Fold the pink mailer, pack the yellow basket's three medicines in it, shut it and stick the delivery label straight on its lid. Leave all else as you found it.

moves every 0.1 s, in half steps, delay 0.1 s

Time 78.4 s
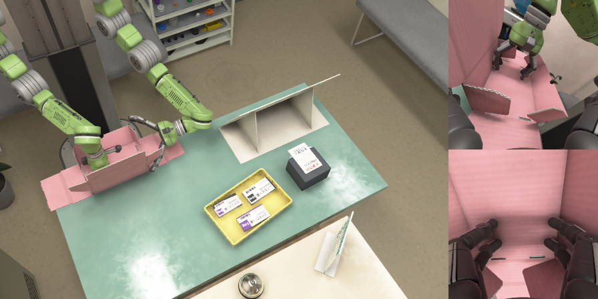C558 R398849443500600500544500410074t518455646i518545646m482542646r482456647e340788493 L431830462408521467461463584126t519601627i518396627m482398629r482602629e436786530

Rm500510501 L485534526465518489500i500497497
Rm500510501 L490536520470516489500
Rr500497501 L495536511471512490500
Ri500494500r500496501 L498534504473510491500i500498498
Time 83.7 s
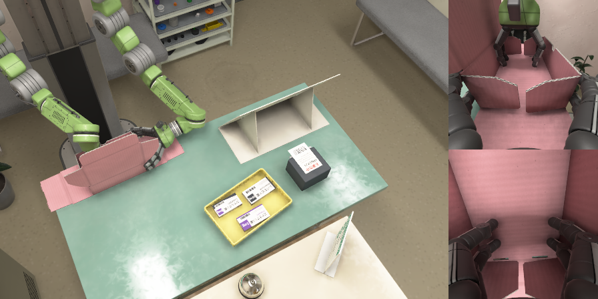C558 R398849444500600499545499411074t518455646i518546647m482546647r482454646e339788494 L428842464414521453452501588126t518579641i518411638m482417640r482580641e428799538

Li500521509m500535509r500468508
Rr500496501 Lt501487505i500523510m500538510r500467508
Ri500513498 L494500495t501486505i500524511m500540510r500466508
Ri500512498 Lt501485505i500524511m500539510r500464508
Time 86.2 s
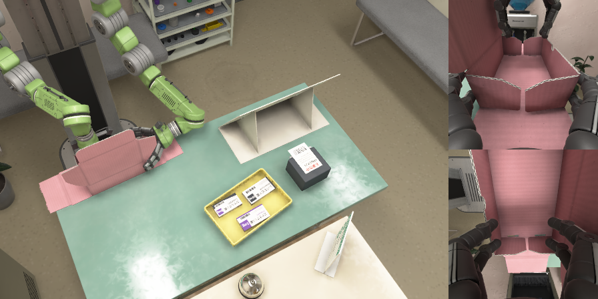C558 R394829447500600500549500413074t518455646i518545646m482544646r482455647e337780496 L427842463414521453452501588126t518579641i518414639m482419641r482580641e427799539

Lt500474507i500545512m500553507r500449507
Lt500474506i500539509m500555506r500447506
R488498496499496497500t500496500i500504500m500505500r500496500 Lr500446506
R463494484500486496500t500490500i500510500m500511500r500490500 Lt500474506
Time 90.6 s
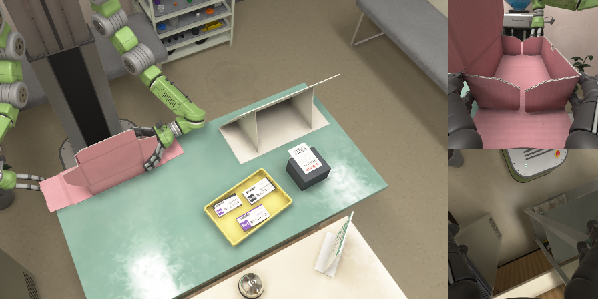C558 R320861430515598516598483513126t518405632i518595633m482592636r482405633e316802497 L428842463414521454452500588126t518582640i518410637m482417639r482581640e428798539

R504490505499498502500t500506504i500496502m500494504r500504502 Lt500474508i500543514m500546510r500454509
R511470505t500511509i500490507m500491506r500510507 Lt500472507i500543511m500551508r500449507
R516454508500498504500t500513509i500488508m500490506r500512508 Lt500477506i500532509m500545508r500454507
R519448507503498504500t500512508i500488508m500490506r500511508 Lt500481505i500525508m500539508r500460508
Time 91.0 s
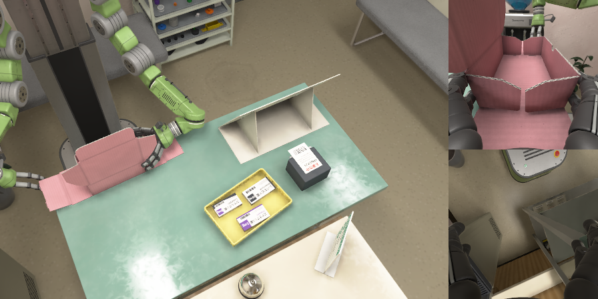C558 R321856431514598516598484513126t518414640i518587638m482581642r482412638e317800498 L428842463414521454453500588126t519578642i518420642m482420641r482579641e428798539

R520448508t500512507i500487508m500489504r500513508 Lt500486504i500516506m500531508r500468508
R520450508i500488506m500491502r500513506 Lt500490503i500509504m500523507r500475507
R522452509503498499500t500508503i500488504m500490500r500513504e504460500 Lt500491503i500506503m500521507r500475507e497504501
R526456511505496496500t500507501i500489502m500490500r500511502e503454499 Lt500482505i500519507m500535508r500462508e497506501
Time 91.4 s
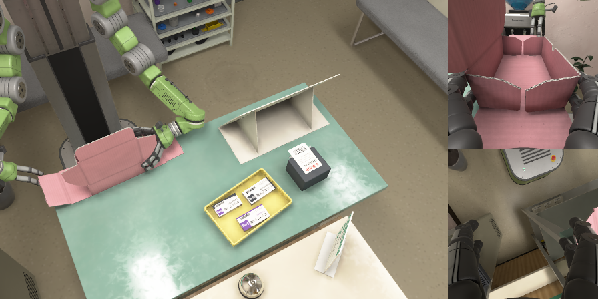C558 R326845432513598517598485514126t518427647i518573646m482564648r482427646e318794498 L428842463414521454453500588126t519579641i518418641m482419641r482580641e428799539

R529460513505496491500t500506500i500488500m500491499r500511500 Li500521508m500537509r500461508
R531466514504496488500t500505500i500489500m500491499r500512500
R533468515505496487500t500508500i500489500m500491499r500511500 Lt500488504i500512505m500528508r500471508
R535470516506494485500t500510500i500489500m500497500r500512500 Lt500495502i500500501m500516506r500483506
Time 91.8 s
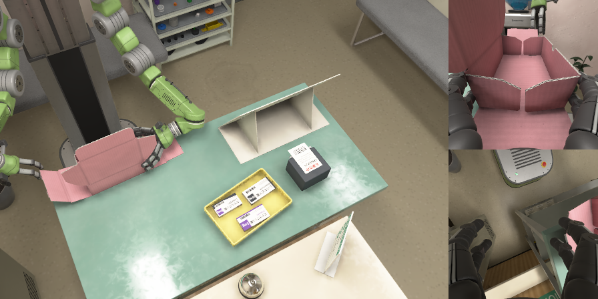C558 R332838435520596520596477515107t518435647i518559647m482549647r482442647e318787499 L427842463414521454453500588126t519578641i518418641m482419641r482579641e427799539

R537474516505494482500t500510500i500489500m500497500r500512500 Lt500501500i500492496m500508503r500491504
R539478516504492479500t500509500i500491500r500505500 Lt500495502i500500501m500516506r500481506
R543482517505490478500t500509500i500496500r500505500 Lt500485505i500517507m500531509r500467508
R543486517507490477500t500509500i500497500 Lt500479506i500534511m500539509r500459508
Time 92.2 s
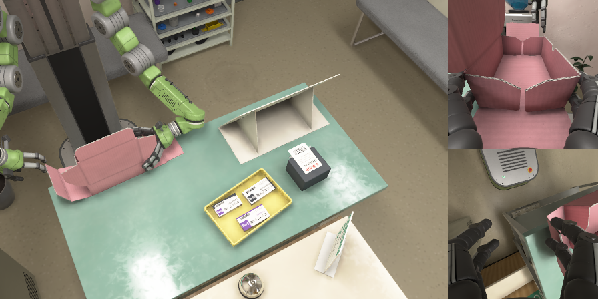C558 R341833438531592525591464520084t518448647i518548647m482544647r482451647e318783499 L427842463414521454453500588126t519578642i518416641m482418640r482579641e427799539

R545490518508490475500t500505500i500488499m500490499r500513499 Lt500478506i500536510m500543509r500456507
R545492518506488474500t500516499i500469495m500473495r500531495 Lt500485504i500523508m500533508r500467507
R546494519505488473500t500526496i500460490m500463490r500540490 Lt500490503i500514506m500525508r500474507
R546496519506488474500t500499500i500510501m500515501r500490501 Lt500493503i500508504m500520507r500479507
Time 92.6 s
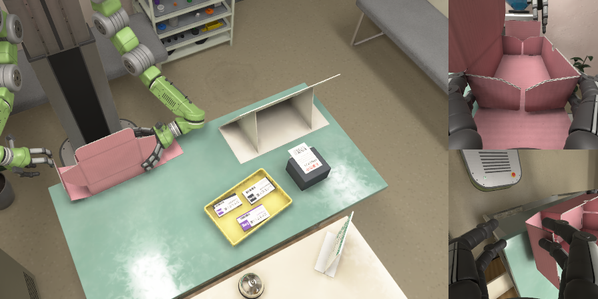C558 R351831442545583532581447524040t518466646i518522643m482520643r482478643e318782498 L427842463414521454453500588126t519579641i518419641m482419641r482579641e427799539

R545500521507490472500m500532504 Lt500493503r500478507
R544502520507490472500t500484501m500542504 Lt500481506i500526509m500537509r500461508
R544504520506492474500m500533499
R544504520506492480500m500529498 Lt500481505i500528508m500539508r500458507
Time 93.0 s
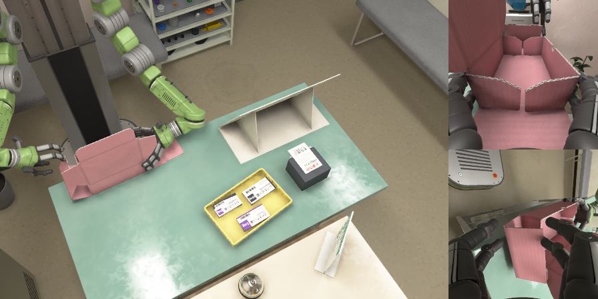C558 R361831446557572540568431526074t518455647i518544647m482552647r482455647e319783498 L428842463414521454452500588126t519578642i518419642m482419641r482579642e427799539

R534502517504494484500m500499500 Lt500483505i500525508m500536508r500462508
R520500510m500488501 Lt500491503i500512505m500524507r500474507
Rm500485501 Lt500497501i500503502m500514506r500483506
Rr500504500 Lt500498501i500500501m500513505r500485506
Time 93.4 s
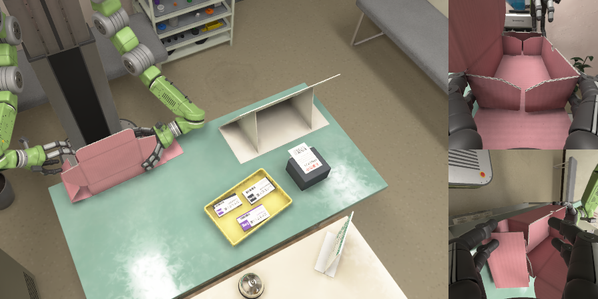C558 R365831448561567543562427527075t518454646i518545647m482550646r482451646e319784498 L428842463414521453452500588126t519579642i518418641m482419641r482579641e427799539

Rr500505500 Lt500489503i500515506m500527508r500471507
Rt500502500i500496499m500496500r500506500 Lt500485504i500522508m500533508r500466507
R496504500t500507500i500490499m500492500r500510500 Lt500483505i500526509m500536509r500462508
R494506499501502498500t500511500i500488500m500488500r500513501 Lt500489504i500517507m500528508r500470507
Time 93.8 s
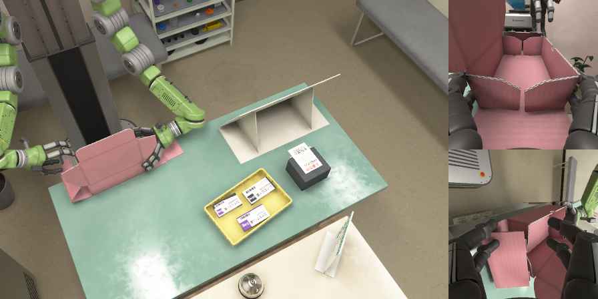C558 R365831448561567543562427527069t518456646i518542646m482544646r482454646e319784498 L428842463414521453452500588126t519578642i518418641m482419641r482579642e427799539

R492508498t500512500i500488500m500488500r500513500 Lt500493503i500510505m500521507r500477507
R492508498t500512500i500488500m500488500r500512500 Lt500496501i500505503m500516506r500482506
R490508497501500498500t500511500i500490500m500488500r500512500 Lt499500500i500500501m500510504r500488504
R490508497t500505500i500496500m500495500r500512500 Lt500494502i500510504m500520507r500478506
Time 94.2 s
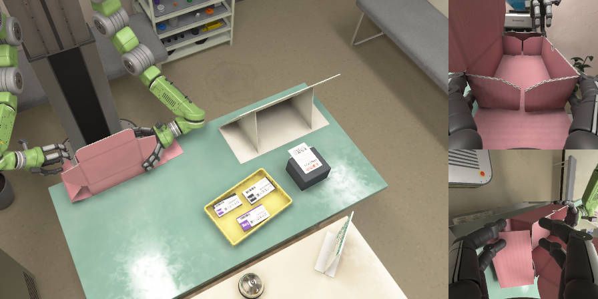C558 R364833447562566542562426526040t518471646i518528646m482529646r482466646e319785497 L428842463414521453452500588126t519579641i518416641m482418640r482579642e427799539

R490510497502500496500t500505500i500496500m500495500r500510500 Lt500483505i500527509m500537509r500462508
R488510496r500505500 Lt500477506i500536510m500545509r500454507
R487510495502500496500t501500500i500500501m500500501r500501500 Lt500484505i500525509m500536509r500463508
R488510496t500504499i500494499m500494499r500506499 Lt500489504i500515506m500527508r500471508
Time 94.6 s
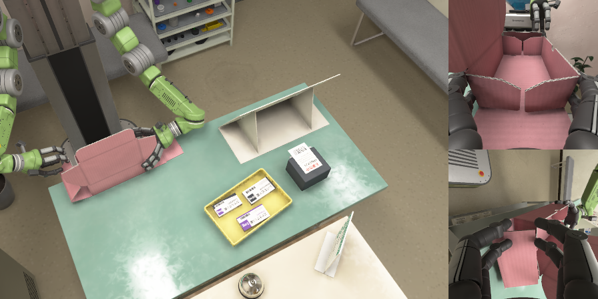C558 R362835446563564543560424525033t518476646i518525646m482526647r482474646e319785495 L428842463414521453452500588126t519578642i518419642m482419641r482579642e427799539

Rt500508498i500487497m500487497r500512497 Lt500494502i500508504m500521507r500477507
Rt500511497i500484495m500483495r500515496 Lt500497501i500503502m500515506r500483506
Rt500497501i500504501m500503501r500498501 Lt500491503i500511505m500524507r500473507
Rm500509503 Lt500484505i500523508m500534509r500463508
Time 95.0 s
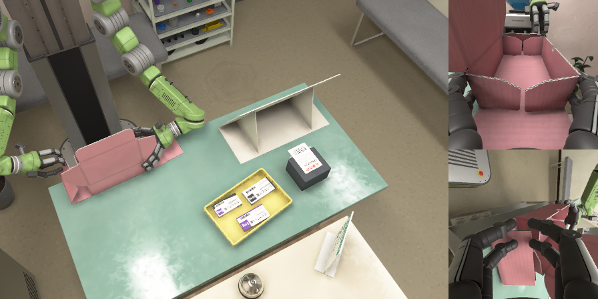C558 R361835446564564543560424525014t519483644i518513644m482514644r482485644e318785495 L427842463414521453452500588126t519579642i518417641m482419641r482579642e427799539

Rm500513504r500491503 Li500524508m500535509r500462508
Rm500509502 Lt500484504i500525508m500537508r500461507
Rm500507501 Lt500489503i500516506m500528508r500470507
R497504501501500498500 Lt500495501i500506502m500518506r500479506
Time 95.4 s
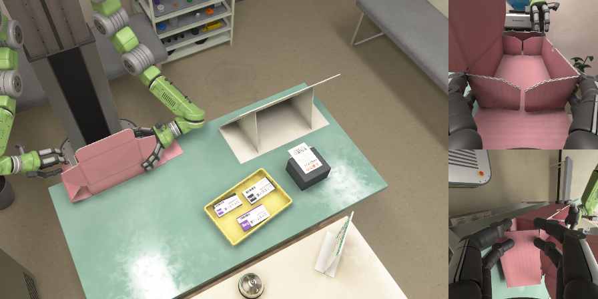C558 R361835446563564543560424525031t519476647i518523647m482526647r482477646e318785495 L427842463414521453452500588126t519578642i518419642m482419641r482579642e427799539

R491514495503500495500m500503500r500498500 Lt500499500i500499500m500511504r500486505
R484524492504502493500 Lt500493503i500509504m500522507r500476507
R480528490503502495500m500499500 Lt500482506i500527509m500539509r500459508
R480530490502500496500m500498500r500500501e496498478 Lt500480506i500531510m500542509r500457508e501502498
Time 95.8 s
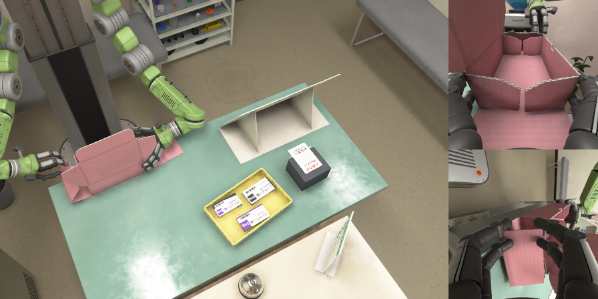C558 R358839444566560544557421522031t519476647i518524647m482529647r482475646e317787492 L427842463414521453452500588126t519578642i518418641m482419640r482579642e427799539

R484532492502500496500m500496499r500501500 Lt500486504i500520507m500532508r500466507
R489532495 Lt500493502i500509504m500522507r500476506
R494530499m500496500 Lt499498501i500502502m500515506r500483506
R499524502m500496500 Lt499501499i500498499m500510504r500488504
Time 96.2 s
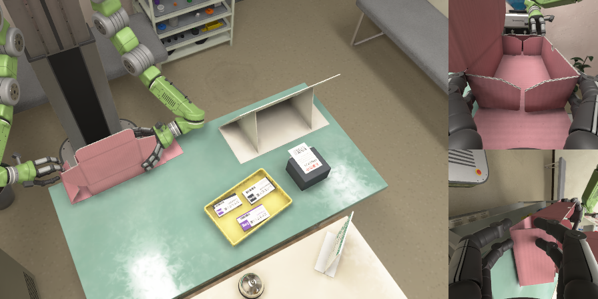C558 R356846442568558545555419522031t519476647i518524647m482527647r482476646e317788488 L427842463414521453452500588126t519579642i518417641m482419641r482579642e427799539

Rm500496500 Li500499500m500512505r500487505
Rm500496499 Lt500490503i500515506m500526508r500472507
R499500502m500496499 Lt500477506i500534510m500545508r500454507
Lt500474507i500540510m500552508r500447506
Rm500497500 Lt500479506i500531509m500544508r500454507
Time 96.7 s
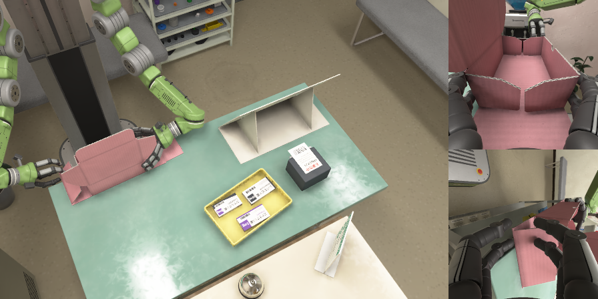C558 R356848443568559545555420522031t519476647i518524647m482524646r482476646e317789488 L427842463414521453452500588126t518578642i518420642m482420641r482579642e427799539

R503496504m500497500 Lt500486504i500519507m500533508r500464507
R505490507 Lt500490504i500513506m500527508r500470508
R507484508 Lt500494502i500506503m500520507r500477507
R508478506 Lt500498500i500500501m500513505r500484505
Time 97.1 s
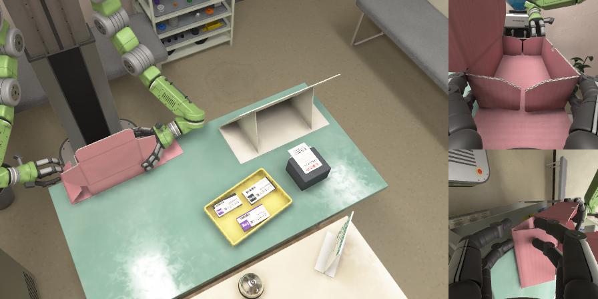C558 R357846443567559545556420522031t519476647i518524647m482521646r482476646e317788490 L427842463414521453452500588126t518578642i518418641m482419641r482579642e427799539

R508474506m500501501 Lt500493502i500508504m500522507r500476507
R508470506m500502501 Lt500486505i500521508m500533509r500465508
R510470507m500503501 Lt500485505i500524508m500534509r500464508
R513472509m500503501 Lt500492503i500513505m500525508r500474507
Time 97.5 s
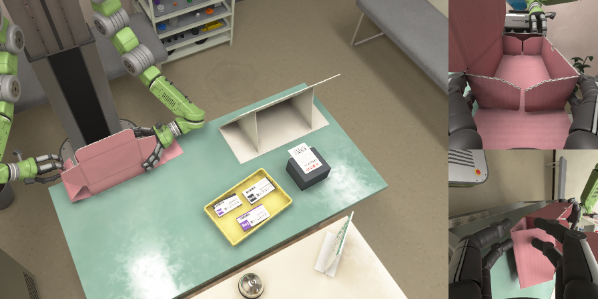C558 R358840444567559544556420522031t519476647i518524647m482521646r482475646e317786491 L427842463414521453452500588126t518578642i518418641m482419641r482579642e427799539

R515472510m500504501 Lt501496501i500505502m500518506r500481506
R517474511500500500500m500502500r500504500 Lt501500500i500499500m500512505r500486505
R515482510r500508499 Lt500498501i500501501m500514506r500484506
Rr500511499 Lt500486505i500520508m500532509r500466508
